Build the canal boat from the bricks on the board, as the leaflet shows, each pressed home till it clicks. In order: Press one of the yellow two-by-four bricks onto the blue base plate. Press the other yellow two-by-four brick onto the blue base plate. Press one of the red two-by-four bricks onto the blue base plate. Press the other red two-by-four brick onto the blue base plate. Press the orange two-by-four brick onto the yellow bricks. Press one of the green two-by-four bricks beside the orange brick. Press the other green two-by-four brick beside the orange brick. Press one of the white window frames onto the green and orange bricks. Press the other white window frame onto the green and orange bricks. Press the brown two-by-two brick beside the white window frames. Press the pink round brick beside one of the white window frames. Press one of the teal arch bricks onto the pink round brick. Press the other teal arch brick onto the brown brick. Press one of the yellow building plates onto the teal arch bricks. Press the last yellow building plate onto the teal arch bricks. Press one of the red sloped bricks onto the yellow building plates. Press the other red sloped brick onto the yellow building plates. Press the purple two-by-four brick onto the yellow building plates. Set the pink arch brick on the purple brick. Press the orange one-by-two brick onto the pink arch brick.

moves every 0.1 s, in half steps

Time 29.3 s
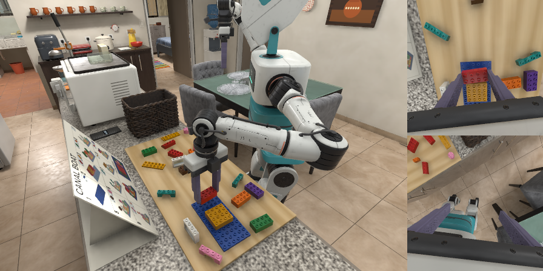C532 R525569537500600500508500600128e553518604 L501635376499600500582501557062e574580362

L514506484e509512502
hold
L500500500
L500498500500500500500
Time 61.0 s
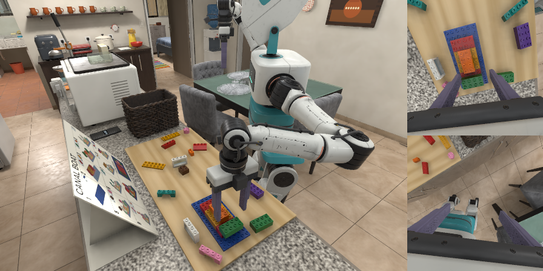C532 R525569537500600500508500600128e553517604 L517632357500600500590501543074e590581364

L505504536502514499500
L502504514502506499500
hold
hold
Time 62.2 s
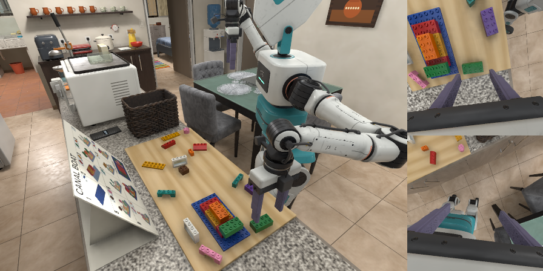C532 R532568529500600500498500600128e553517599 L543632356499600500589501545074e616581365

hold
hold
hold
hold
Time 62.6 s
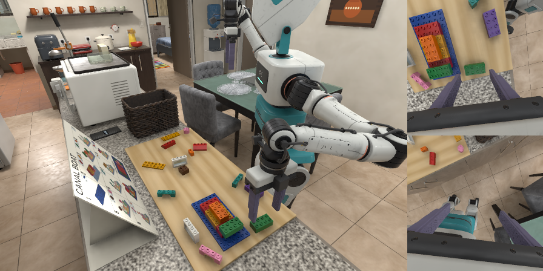C532 R531569530500600500498500600128e553517600 L541632357500600500590500544074e614581365

hold
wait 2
L500500500500500500496
hold
L500506500
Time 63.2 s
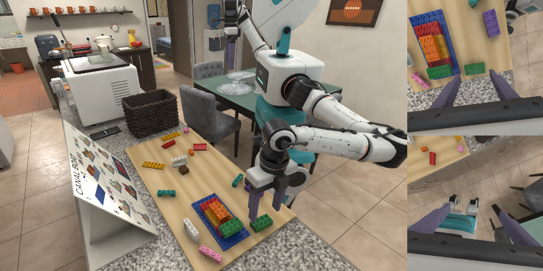C532 R531569530500600500498500600128e553518600 L541632357500600500590500544074e614581365

L500524502
L500542502
L500548500
L500546500
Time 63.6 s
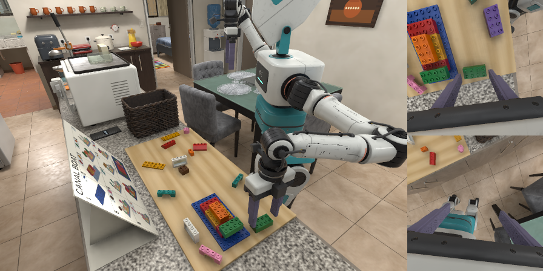C532 R531569530500600500498500600128e553518600 L541640357500600500590500544070e616580365

L500532500
L500518500
hold
hold
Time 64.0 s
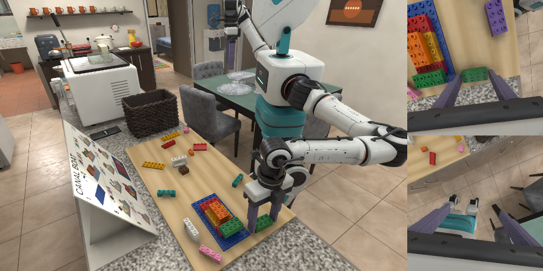C532 R531569530500600500498500600128e553518600 L541645357500600500590500544070e616580365

L500500500500500500460
L500500500500500500460
L500500500500500500460
hold
L500500500500500500460
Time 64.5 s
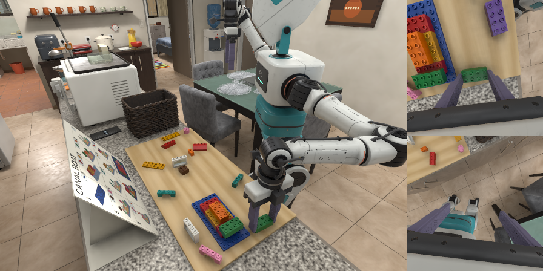C532 R531569530500600500498500600128e553518600 L541645357500600500590500544063e616580365

L500500500500500500490
L500498500500500500490
L500482500500500500490
L500456500e494508499
L485438506
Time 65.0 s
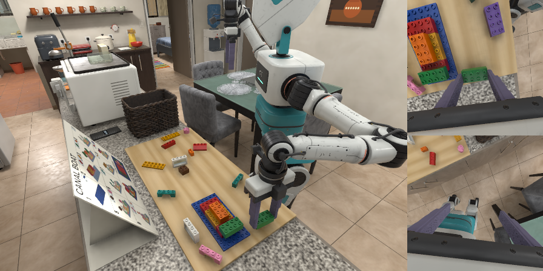C532 R531569529500600500498500600128e553517600 L541640357500600500590500545062e616581365

L466432517500498498500
L444450529500496498500
L421472539500496500500
L409490542500496500500
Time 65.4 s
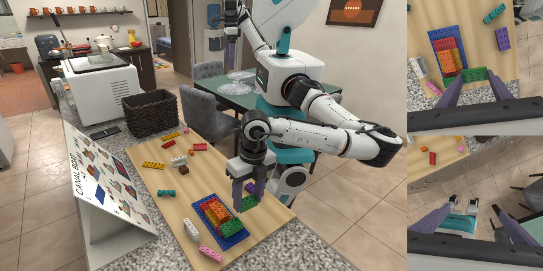C532 R531569530500600500498500600128e553517600 L527629364501600500588500547062e603577361

L408496545500494500500
L410502544500494502500
L410504544500494502500
L421508539
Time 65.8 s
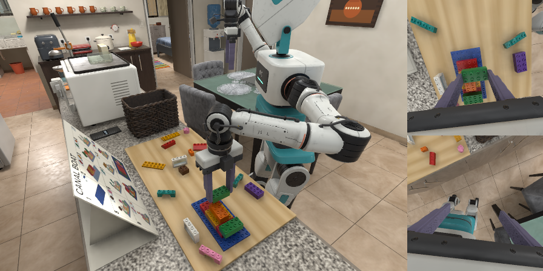C532 R531569530500600500498500600128e553517600 L508629374501600500586499551062e583572360

L439510528500498502500
L466508515498498502500
L487504506
hold
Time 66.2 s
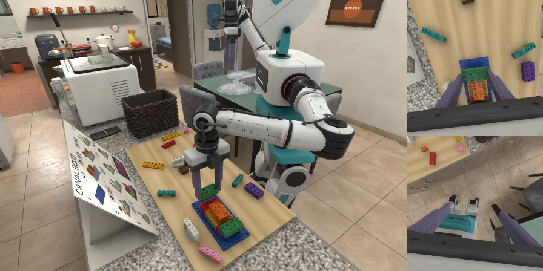C532 R531569530500600500498500600128e553517600 L501631377500600499586500551062e574571362

hold
L502512500502500500500
L502526500
L500530498
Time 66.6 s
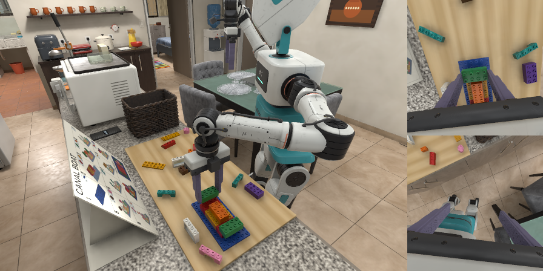C532 R531569530500600500498500600128e553517600 L501634377500600500586500551062e574571361

L500524500
L500514500
L500510500
hold
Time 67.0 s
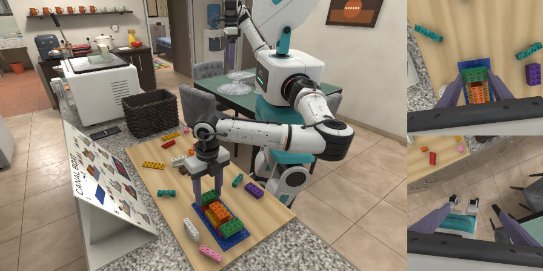C532 R531569530500600500498500600128e553517600 L501637377500600500586500551062e574572361

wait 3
L500508500
L500512500
L500514500
L500516500
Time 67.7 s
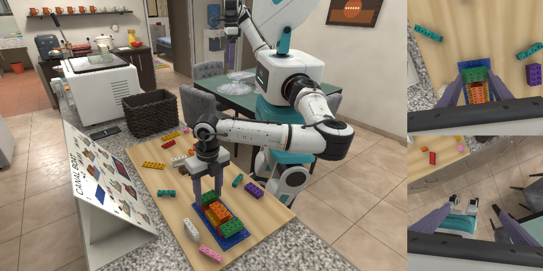C532 R531569530500600500498500600128e553517600 L501638377500600500586500551062e574572361

L500514500
hold
L500506500
L500502500
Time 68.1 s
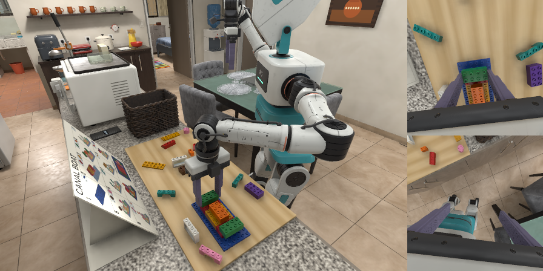C532 R531569530500600500498500600128e553517600 L501638377500600500586500551062e574572361

L500500500
hold
hold
L500500500500500500515
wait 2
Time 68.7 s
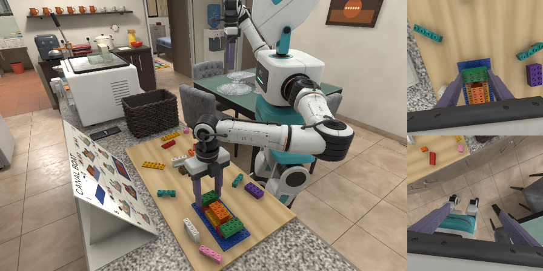C532 R531569530500600500498500600128e553517600 L501638377500600500586500551063e575572361

hold
hold
hold
L499486504
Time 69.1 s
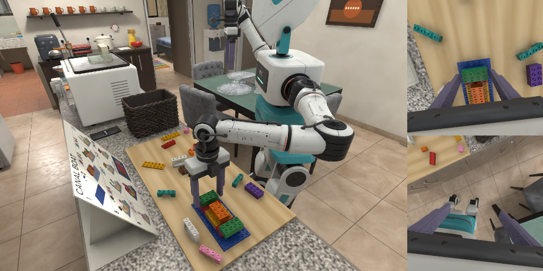C532 R531569530500600500498500600128e553517600 L501638377500600500586500552077e575572361

L494462511
L478456538500504500500e473482508
L459470575500506500500
L445484602500506500500
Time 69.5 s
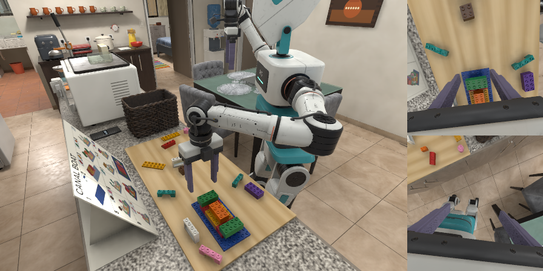C532 R531569529500600500498500600128e553517600 L495630388500600500587500549077e568569363

L442496608500506500500
L442500608502508500500
L442502608502508500500e416486545
L442506608500506502500e417484553
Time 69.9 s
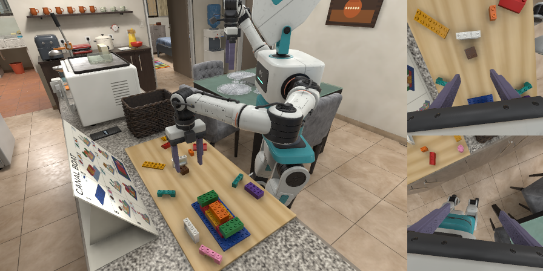C532 R531569529500600500498500600128e553517600 L482630412501600500590500544077e548566372

L442508608500506502500
L450510595500506500500
L461512575500506500500
L475510546
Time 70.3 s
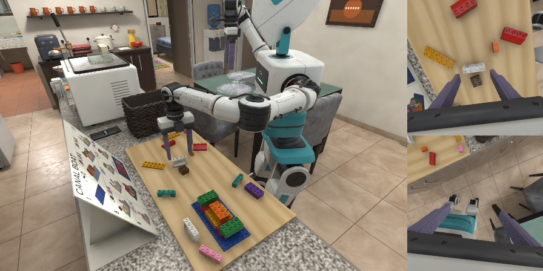C532 R531569530500600500498500600128e553518600 L472633431501600499591499540077e533565385

L489506520502502502500
hold
hold
hold
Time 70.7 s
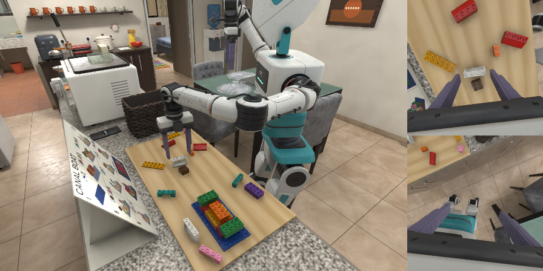C532 R531569529500600500498500600128e553518600 L472633432500600500592500540077e531566387

L500518498
L500534498
L500534498
L498520500
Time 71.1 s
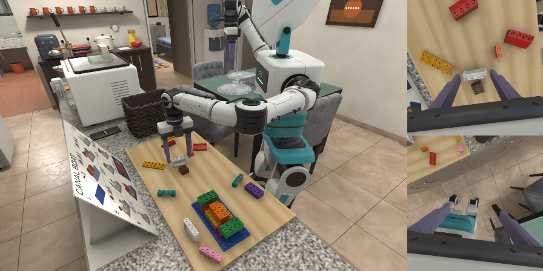C532 R531569529500600500498500600128e553518600 L472638432500600500592500540077e531568386

L500510500
hold
hold
hold
L500498500500500500460
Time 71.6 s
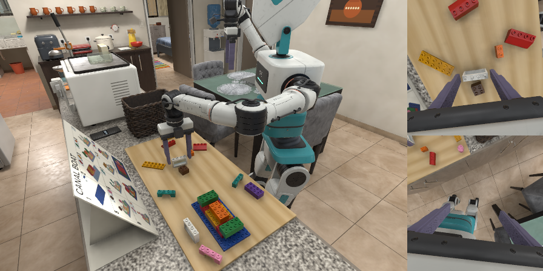C532 R531569530500600500498500600128e553518600 L472640432500600500592500540077e531569386

L500498500500500500460
L500500500500500500460
hold
L500500500500500500460
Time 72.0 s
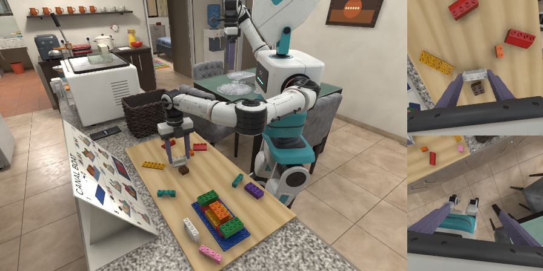C532 R531569530500600500498500600128e553518600 L472640432500600500592500540063e531569386

L500500500500500500490
L502486498500500500490
L503460495500500500490e506474497
L514446474500498502500e521472481
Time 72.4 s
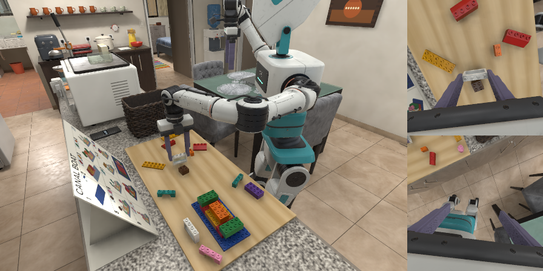C532 R531569530500600500498500600128e553518600 L472634431500600500592500540063e532566386

L533452438500496500500
L547466412500494500500
L552476405500494500500
L554484403500494498500
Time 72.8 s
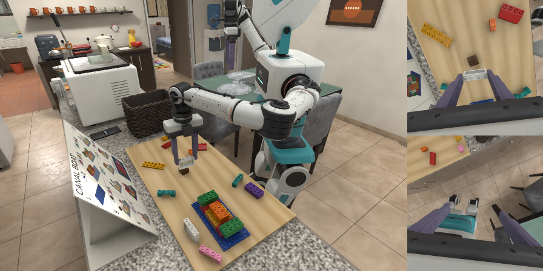C532 R531569529500600500498500600128e553518600 L482627412499600501590501544063e545565374

L554488403500494498500
L554490403498494498500
L554492403498494498500
L554496403500494498500
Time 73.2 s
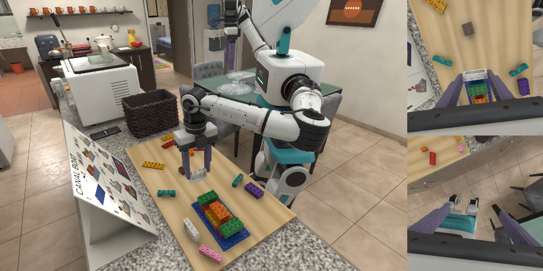C532 R531569530500600500498500600128e553518600 L494625391500600500588500548063e562568365

L553498401500494500500
L547502412500494500500
L538506431
L524506458498498498500
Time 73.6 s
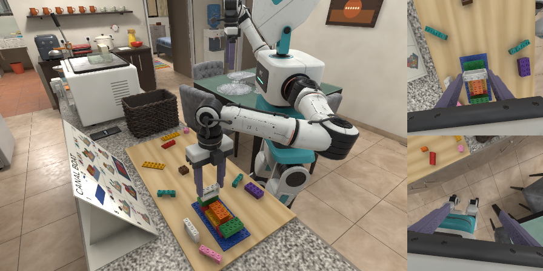C532 R531569529500600500498500600128e553518600 L503625375499600501586500551063e576571361

L509502482
L501500496
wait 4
L498500500
hold
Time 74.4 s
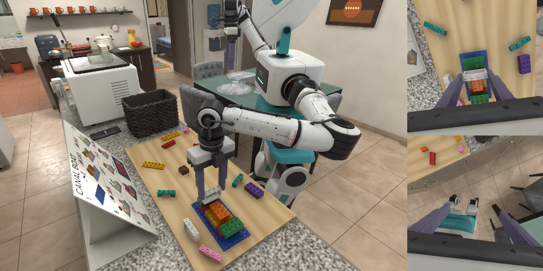C532 R531569530500600500498500600128e553517600 L504626372500600500586500551063e577571361

hold
hold
L500508502493498497500
L498516502489498494500
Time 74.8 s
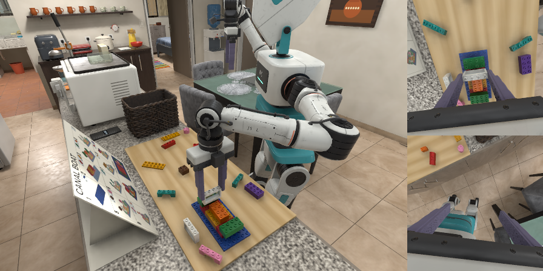C532 R531569529500600500498500600128e553517600 L504627372501600497585500552063e576571361

L498516502491500493500
L500510500
L500504502
L500502502
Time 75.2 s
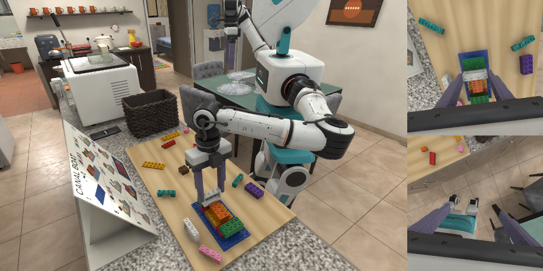C532 R531569529500600500498500600128e553517600 L504629373504600494586500552063e574571362

L498502502
L498502502
L498504500503500504500
L500506500507500505500
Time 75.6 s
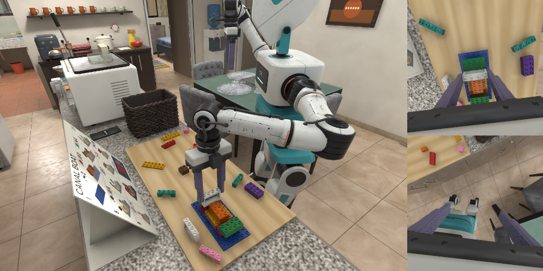C532 R531569530500600500498500600128e553517600 L503630373502600495586501552063e574571361

L502510498509500505500
L502514498509500505500
L500514498
L500510500
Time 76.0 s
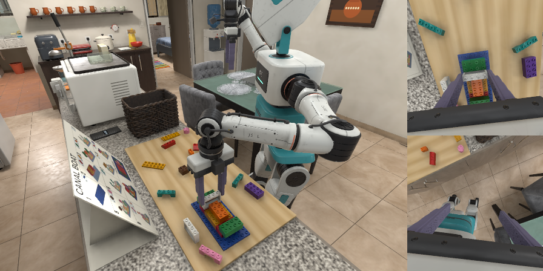C532 R531569529500600500498500600128e553517600 L503632373500600500586500552063e577572361

L500506500
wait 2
L500508500
L500514500
L500516500
